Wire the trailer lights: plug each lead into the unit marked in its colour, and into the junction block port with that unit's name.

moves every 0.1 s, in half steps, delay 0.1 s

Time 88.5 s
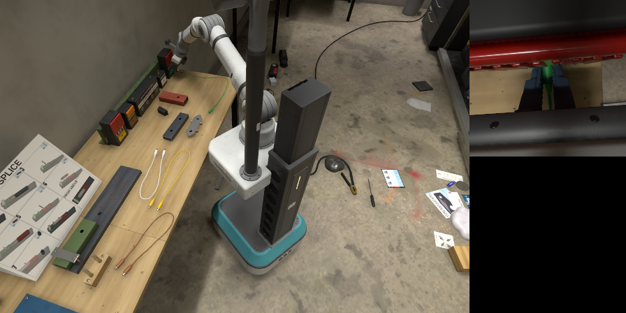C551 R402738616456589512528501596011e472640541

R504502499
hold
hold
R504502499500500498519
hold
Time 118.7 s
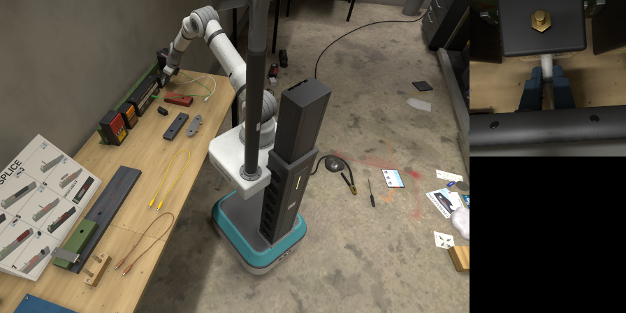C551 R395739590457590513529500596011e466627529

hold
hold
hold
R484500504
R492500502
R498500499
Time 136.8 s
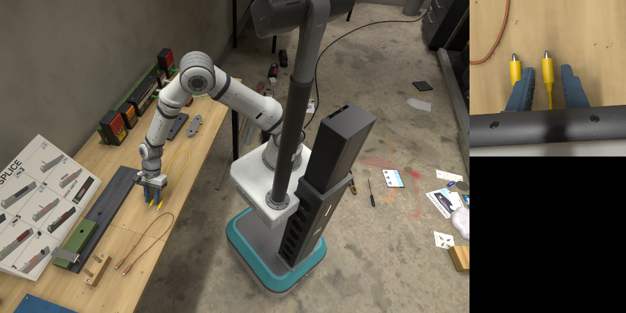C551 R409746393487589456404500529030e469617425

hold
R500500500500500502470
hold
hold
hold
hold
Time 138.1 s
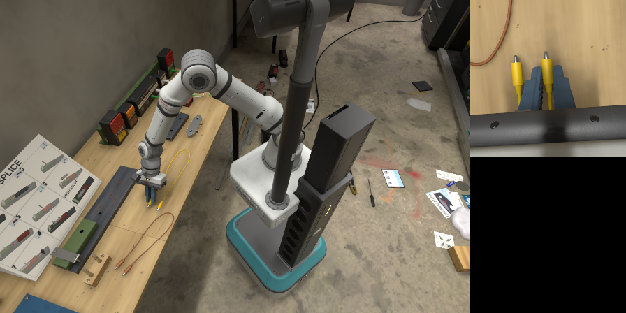C551 R409741393486589457404499529011e472614425

R499388531500526498500
R501386545500534500500
R501392562500538500500
R500402576500538500500
R498414591500538500500
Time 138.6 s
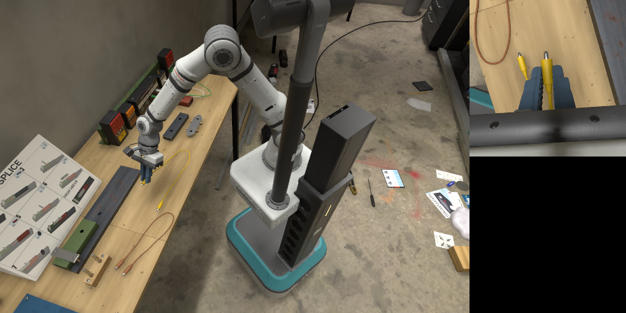C551 R409712404475589461416500554011e494596431

R499428603502540500500
R499442614502540500500
R500454617500540500500
R499464622500540500500
R500474626502538500500
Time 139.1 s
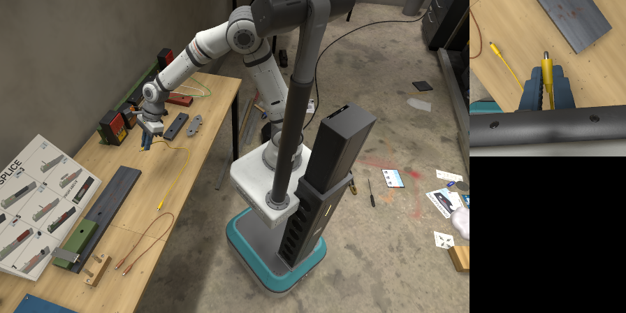C551 R409696432464589472439500579011e506590439

R500482628502538500500
R501488630500540500500
R499494630500540500500
R499498630502540500500
R499502630502540500500
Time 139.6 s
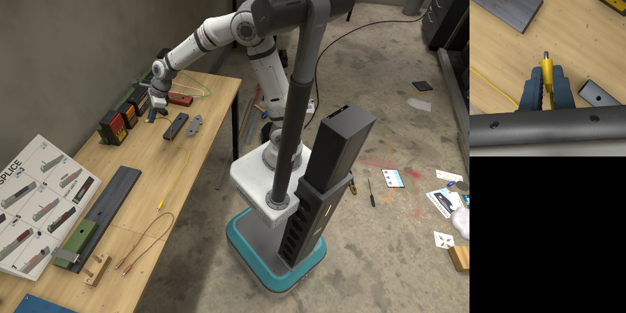C551 R409692464457589485469501595011e507591447

R499504630502540500500
R497508630502540500500
R494512629502540500500
R494514629500540502500
R494518627500540502500
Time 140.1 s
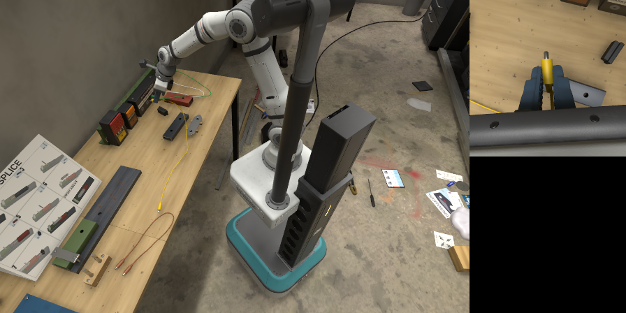C551 R408694497455589502504500600011e503595458

R492526626502536500500
R489534622502528500500
R482550613502516500500
R477564600
R468586572
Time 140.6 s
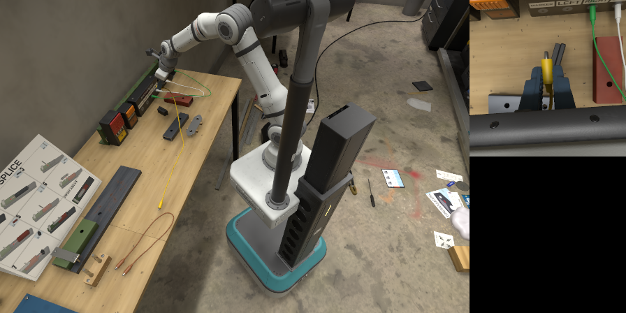C551 R405701525457589512527500596011e495603470

R461602542
R456608521500500502500
R452602514
R453586511
R455568511
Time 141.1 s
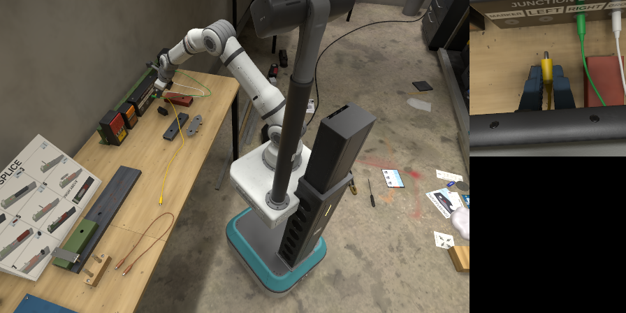C551 R394728538456589512528500596011e479625484

R463546509
R471532507
R484514504
R494504501
hold
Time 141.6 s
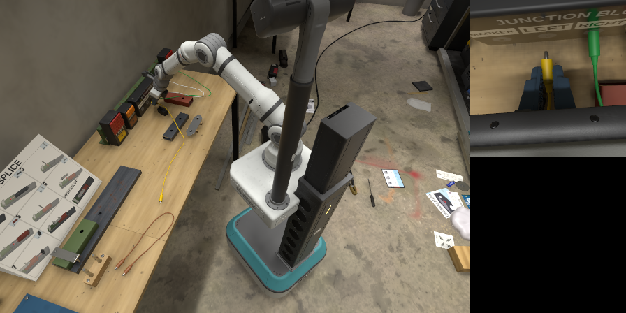C551 R387737539456589513528500596011e474633486

hold
hold
R497506503
R493510506
R491510504500502500500
R491504504
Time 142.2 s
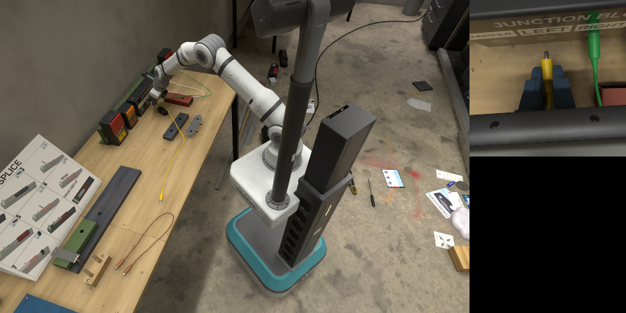C551 R386738540456589513528500596011e474635486

R488500503
R486500503
R484500504
R484498504
R483498506
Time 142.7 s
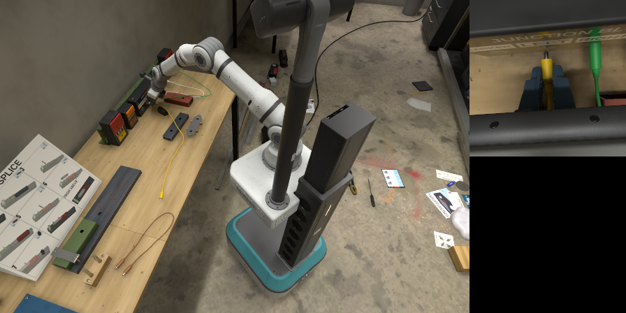C551 R382739541456589513528500596011e472638487

R483498506500500502500
R479500505
R477500506
R473500507
R473500507
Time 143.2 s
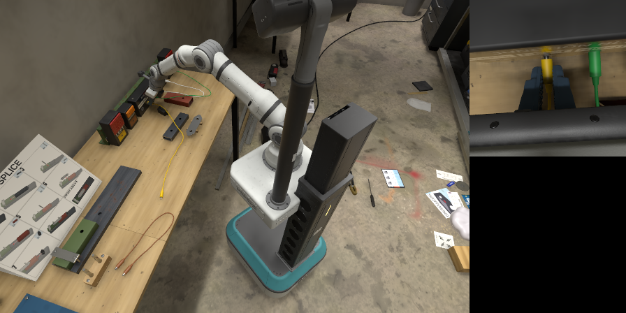C551 R381739542457590512529500596011e471640487

R479500505
hold
hold
R486502503
R492502502
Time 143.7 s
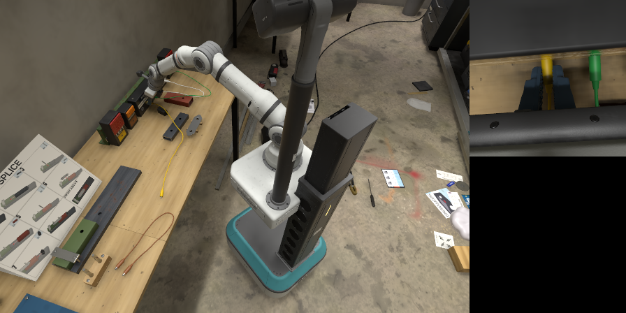C551 R380739542458590512528500596011e470641487

R498502499
R503502497
hold
hold
R500498500500500500500
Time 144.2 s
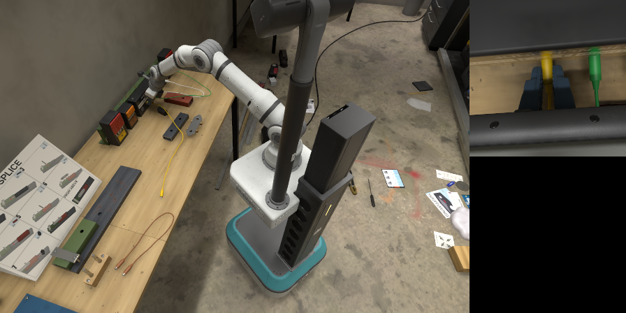C551 R380739542456589513529500596011e471639487

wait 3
R500498500500500500519
hold
hold
R502500500
hold
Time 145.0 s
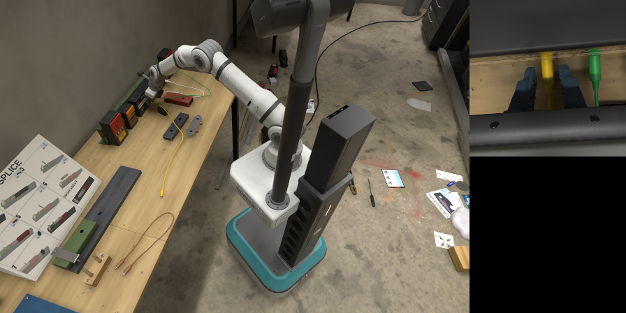C551 R380739542456589513529500596030e471640487

R511486493
R521466485
R537442466
R546428445500498500500
R548428420500480498500
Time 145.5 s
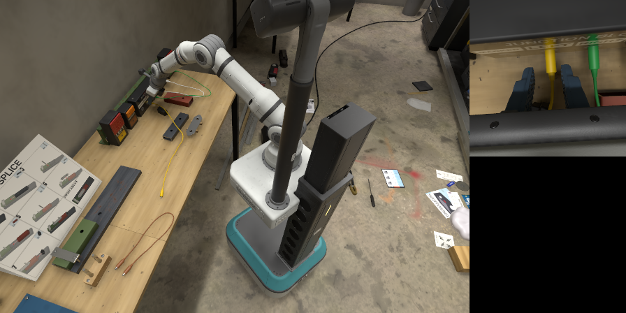C551 R384733539456589513529500596030e474632484

R550438399500460498500
R546454386500446498500
R542464378498442499500
R537472372498440499500
R534480370498440499500
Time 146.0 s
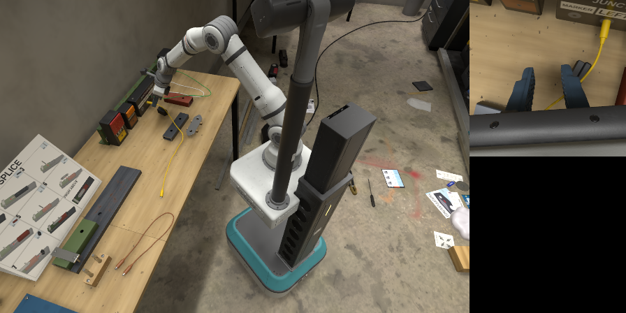C551 R397718511454589496492500600030e487609471

R534486368498440500500
R532492369498440500500
R529496367500440498500
R527500366500440498500
R527502366500440498500
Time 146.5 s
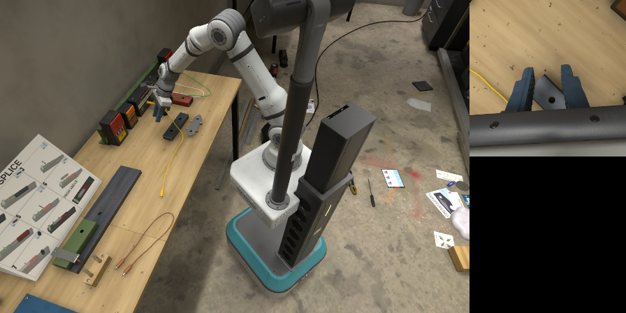C551 R405715482461589476448500585030e491603462

R527502368498440500500
R525506368498440500500
R525510368498440499500
R526514370500440498500
R526518372500442500500
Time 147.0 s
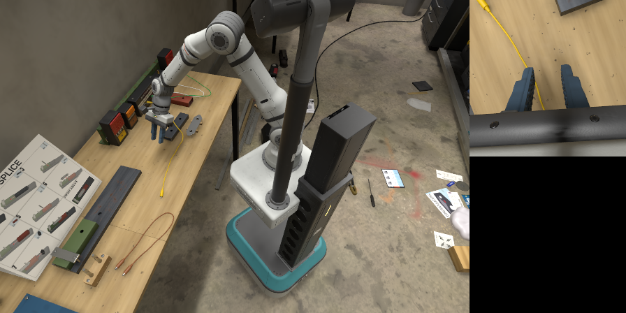C551 R412717445480589459410500543030e488601449

R525526376498444500500
R521532384498448499500
R516538404500458498500
R512540423500472500500
R510538448498486500500
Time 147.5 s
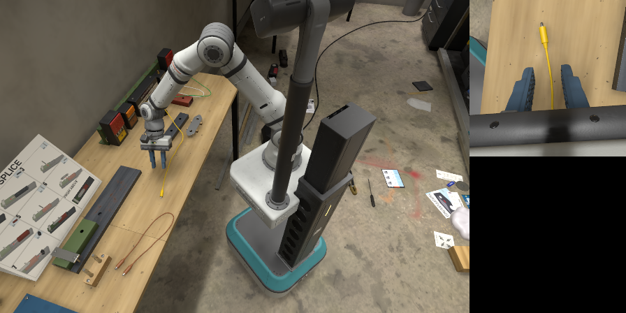C551 R418724416500589455400501501030e481605437

R505532468
R500520484
R501508494500500500500
hold
R500500502
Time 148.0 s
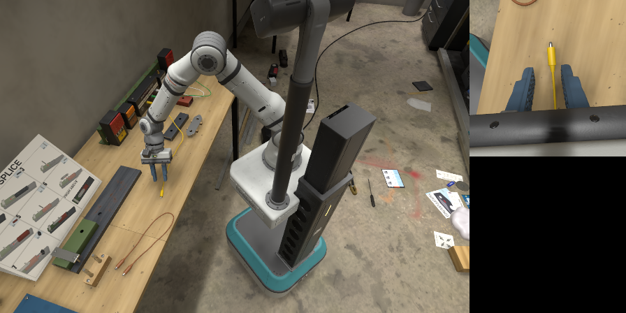C551 R419730410502589454400501497030e478607435

hold
R498506499
R497522495
R493538489500500502500
R494548483
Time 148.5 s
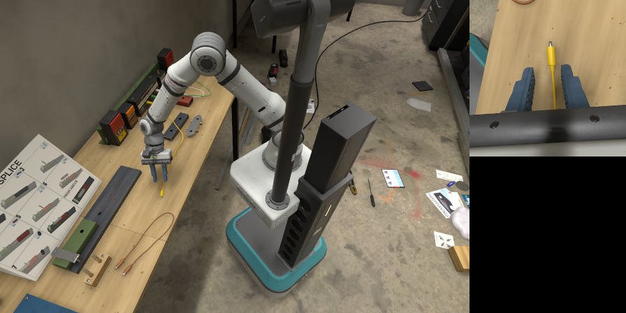C551 R419733410502589454400501497030e475610435

R495550481
R497546480
R498536484
R499526488
R500516492
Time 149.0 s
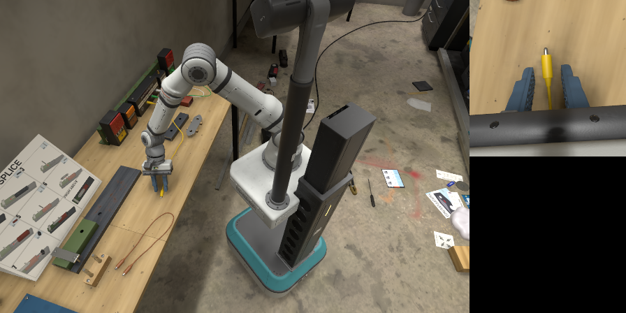C551 R417744405501589454400500497030e469616433

R501508496
hold
hold
R500500500502500500470
hold
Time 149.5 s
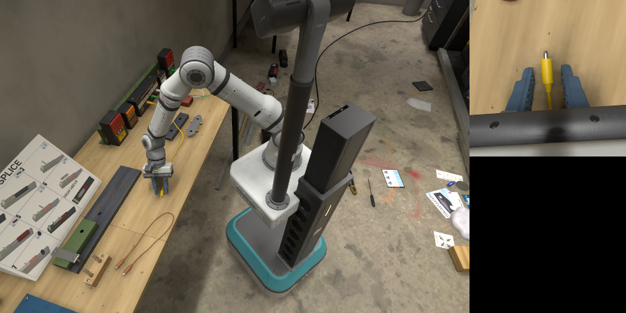C551 R418746404501589454400500497030e469616432

hold
hold
hold
hold
hold
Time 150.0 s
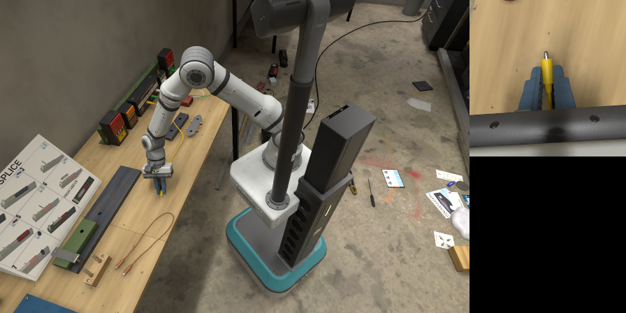C551 R418746404501589455400500497012e469616432

hold
R500476500
R499450502498504500500
R493420506500516502500
R488402511500532500500
R478388518500546500500
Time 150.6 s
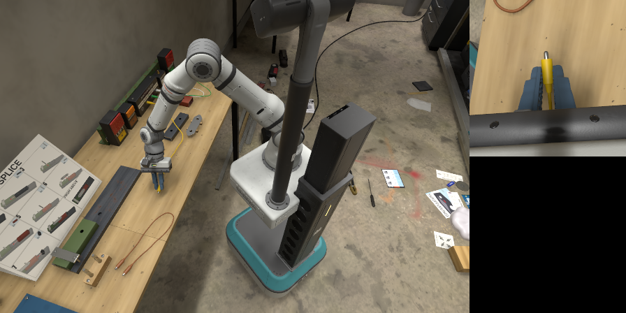C551 R416732405496589455400499508012e478608433

R469386526498554500500
R459390535500556500500
R450396541500558500500
R440406550500558500500
R433414555498558500500
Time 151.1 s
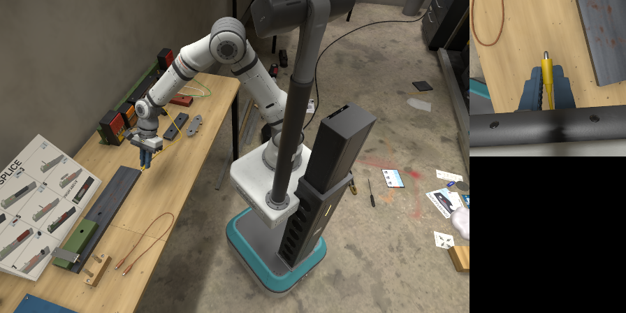C551 R407707413477589461413500550012e492597434

R429422563500558500500
R428428569500558500500
R431436579500558500500
R438446591500558500500
R451460603500558502500
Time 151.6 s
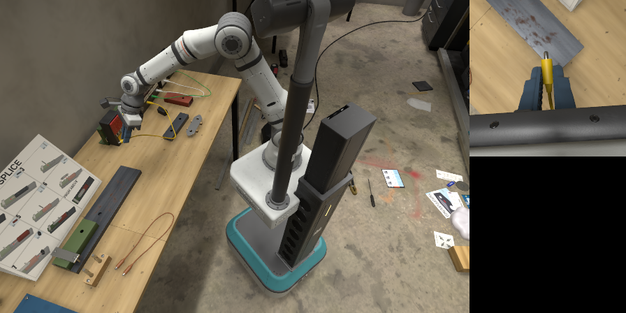C551 R390688431462589476448501585012e496595437

R464476612500558502500
R483500615500558500500
R498522618500558500500
R504546610500558500500
R504564600500556500500
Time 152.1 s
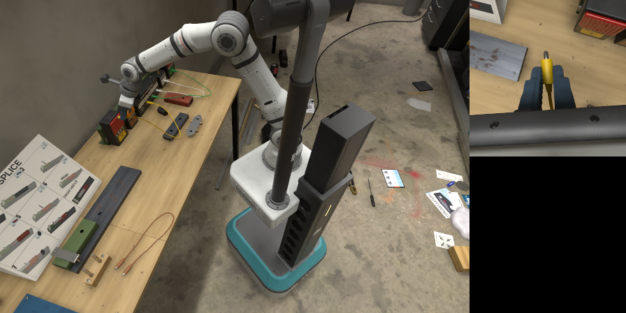C551 R384687459454589498496501600012e494597443

R496590577500548500500
R491606558500538500500
R487618532502522500500
R481622517
R476620510
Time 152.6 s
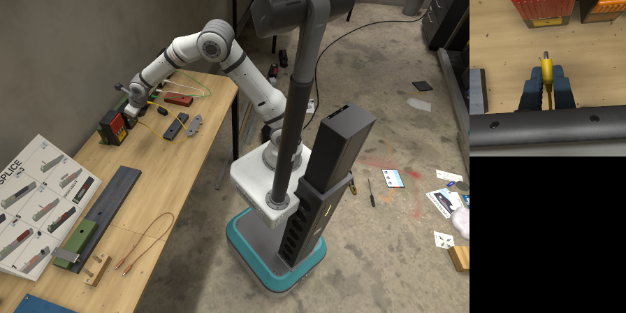C551 R381712475456589512528500596012e483605449

R471612509
R467594510
R465574509
R469550510
R475532508
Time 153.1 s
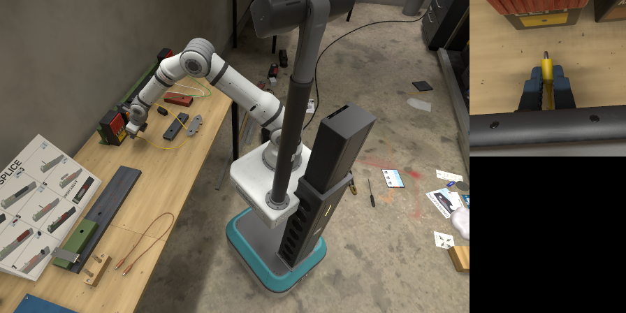C551 R373736477457589513528500596012e467621453

R485514506
R494504501
hold
hold
hold
R488498503500500502500
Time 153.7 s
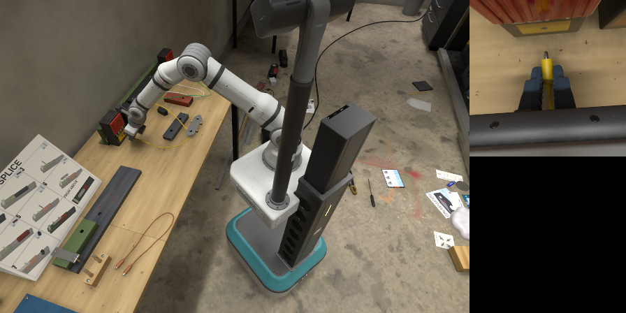C551 R371739478456589513528500596012e464626454

R477498508
R471498509500500502500
R475498508
R481498507
R483500506
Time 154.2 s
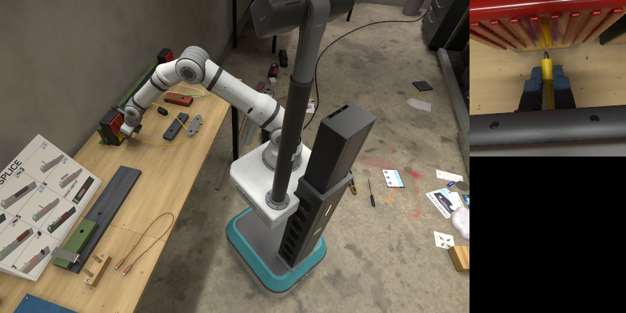C551 R365739480455588513528500596012e462628455

R483500504
R483498504
R479498505
R477498508
R473500509
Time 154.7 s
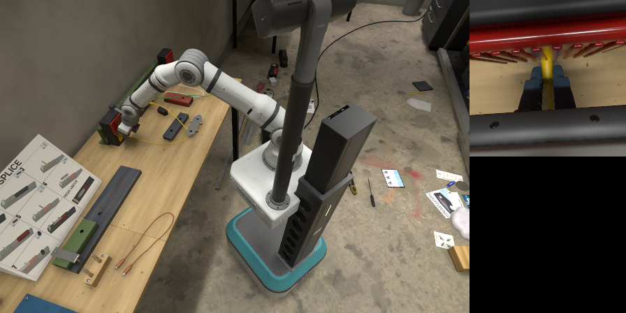C551 R363739480457589512528500596012e460632455

R471500509
hold
hold
R484500504
R492500502
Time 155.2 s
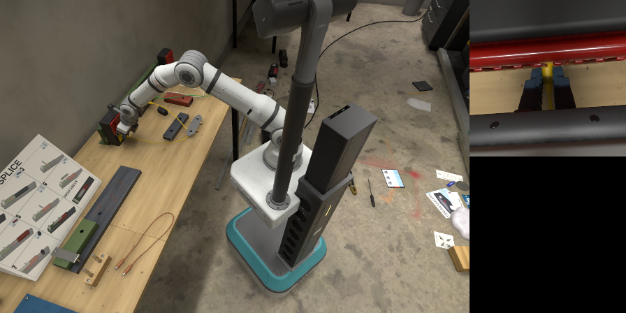C551 R362739481457590512528500596012e460632455

R498500500
R502500500
hold
hold
R502500500500500500519
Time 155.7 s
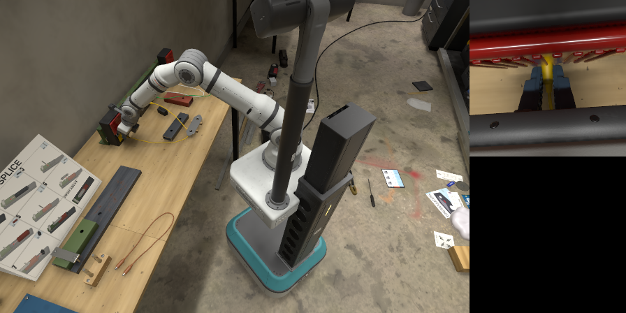C551 R362739481455589513528500596012e461631455

hold
hold
hold
R502496500
R511480493
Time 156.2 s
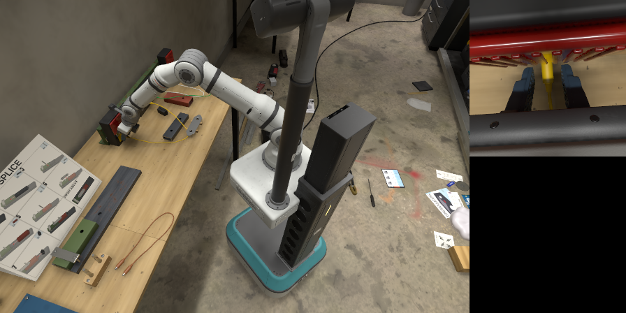C551 R363739481455589513528500596031e461631455

R521460485
R534438463
R545430442500498500500
R547432416500488500500
R547442398500476500500
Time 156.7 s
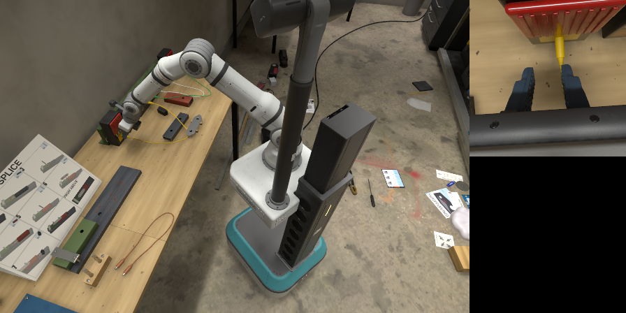C551 R371725470455588512526500597031e470617448

R542456387500468498500
R541466381500466498500
R536474376500464498500
R533480373500464500500
R530486371500464500500
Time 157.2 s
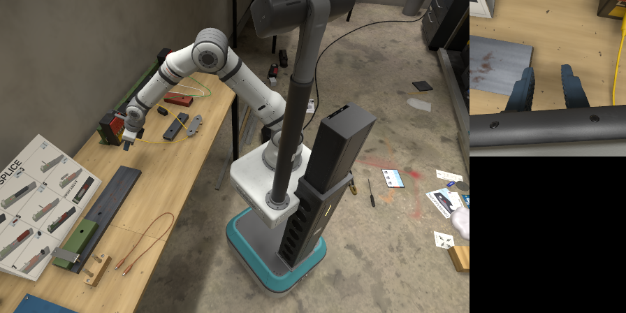C551 R382716440453589498496500600031e480605437

R528490372500464500500
R526494372500462498500
R526498370500462498500
R526500370500464498500
R524500371500464500500
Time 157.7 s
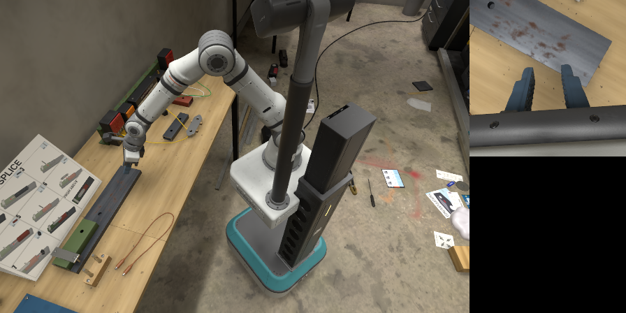C551 R389715407457589484465499594031e484603426

R522502371500464500500
R522506371500464498500
R522510369498464499500
R520512372498464500500
R518514372500464500500
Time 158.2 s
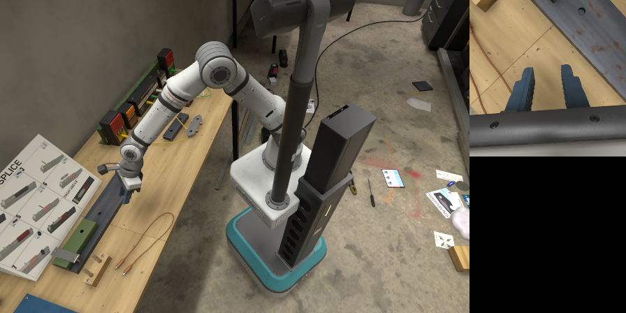C551 R394717377463589473440500580031e484604416

R516520373500464500500
R513526377500464500500
R510532388500468498500
R504538408500476498500
R499540428498486500500
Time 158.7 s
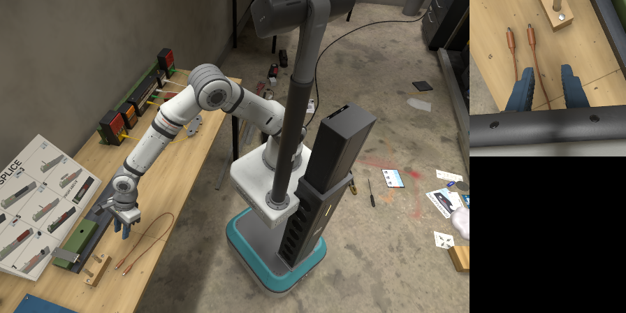C551 R398724345474589464418500558031e478614400

R495538454498494500500
R493530473
R495518487
hold
hold
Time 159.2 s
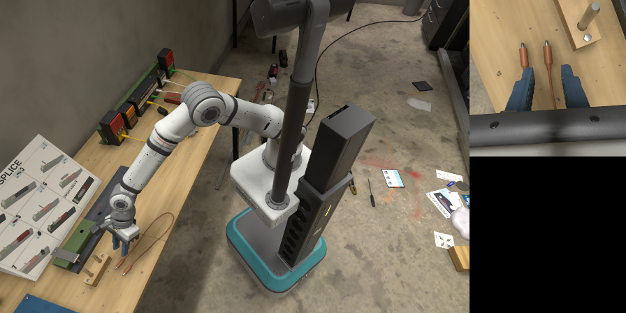C551 R397731338475589462417500555031e475620395

hold
hold
R495516497500498500496
R492532494
R489548488500498500500
R488550486
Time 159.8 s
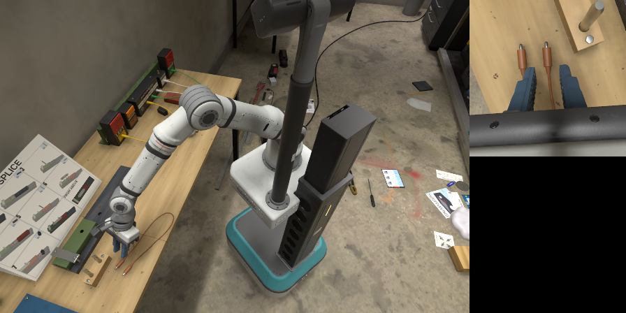C551 R396735337475589462416500555027e473622395

R490546486500498500500
R490538486
R491528488
R494520491
R497510497
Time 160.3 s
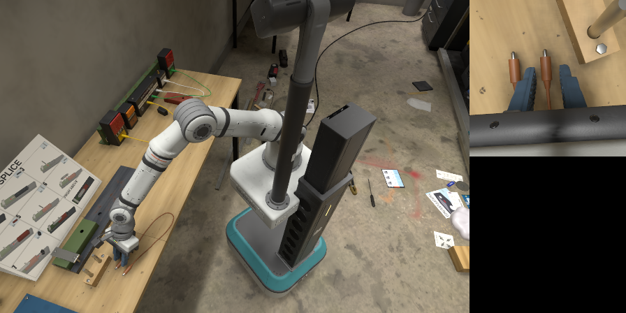C551 R394745333476589462416500554027e468632391

hold
hold
R500500500500500502474
hold
R502500500500500500500
R500498500
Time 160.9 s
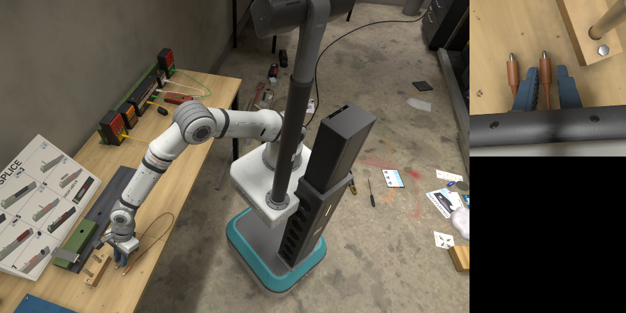C551 R394746333475589462416499554013e468632391

hold
hold
R500500500
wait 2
R500476500
R501450504
R501418512500504500500
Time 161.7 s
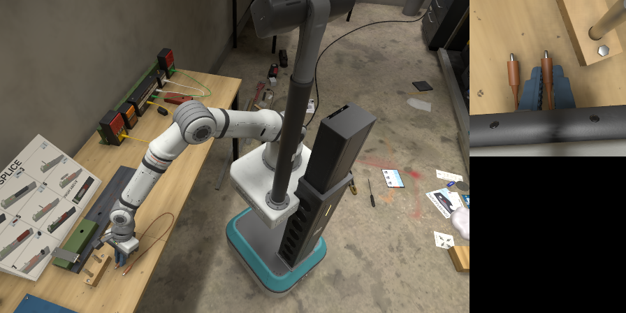C551 R393743333475589462416500554011e470629392

R501400522500510500500
R502392543500518500500
R504396565500526500500
R506418593500528500500
R507442612500528500500
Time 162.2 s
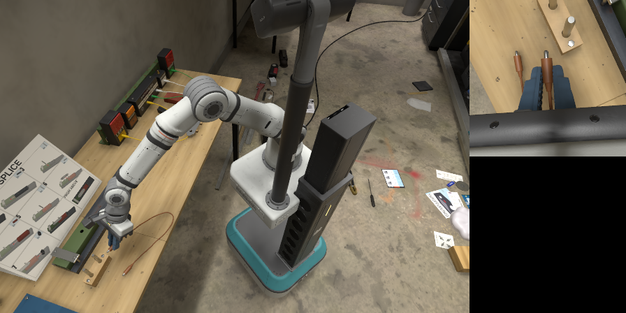C551 R394721341471589465423500563011e478615399

R510470623500528498500
R511488627500530498500
R513498629502530500500
R515500630502528500500
R519500629502528500500
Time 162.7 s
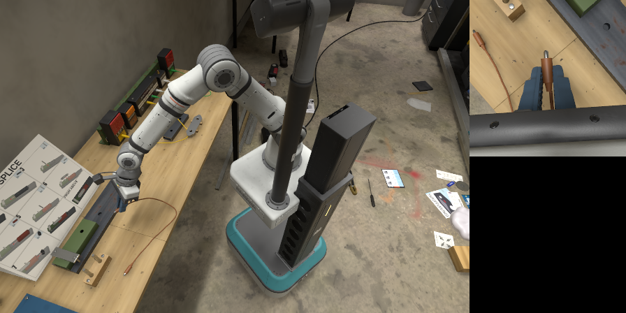C551 R396712375462589474443500582011e488602416

R524500630500530500500
R527500629500530500500
R529500629500528500500
R531502628502528500500
R533502626502530500500
